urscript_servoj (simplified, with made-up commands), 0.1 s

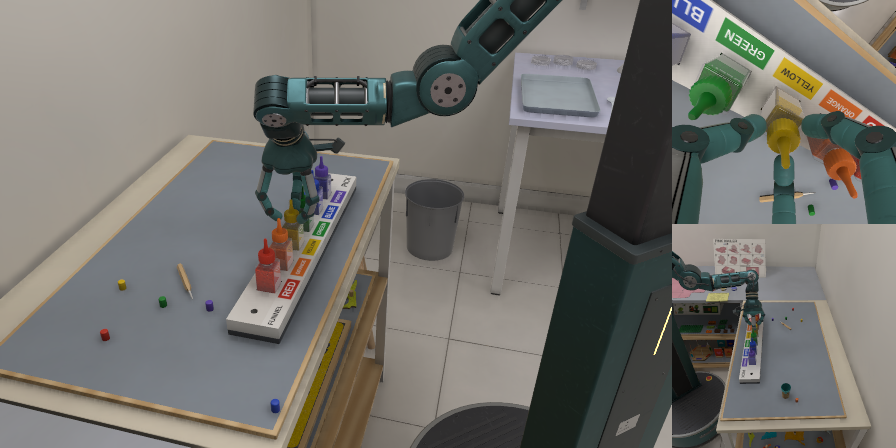R joints -64 31 59 -36 -97 -81, 330 388 118, -5 4 -100, -79 61 6, 34, tips 0 -26 152, 22 13 152, -22 13 152. Torso joints 824. Base. Camera -580 732 706, 76 -36 -54, -43 -90 -1
servoj([-1.1178, 0.5488, 1.0289, -0.6240, -1.6955, -1.4130])
rq_move(196)
set_thumb([0.000, -0.026, 0.152])
set_index([0.022, 0.013, 0.152])
set_middle([-0.022, 0.013, 0.152])
set_torso([0.824])
set_base([0.000, 0.000, 0.0000])

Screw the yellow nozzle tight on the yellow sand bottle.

servoj([-1.1174, 0.5490, 1.0292, -0.6233, -1.6978, -1.4119])
rq_move(197)
set_thumb([0.000, -0.024, 0.152])
set_index([0.022, 0.012, 0.153])
set_base([0.000, 0.000, -0.0001])
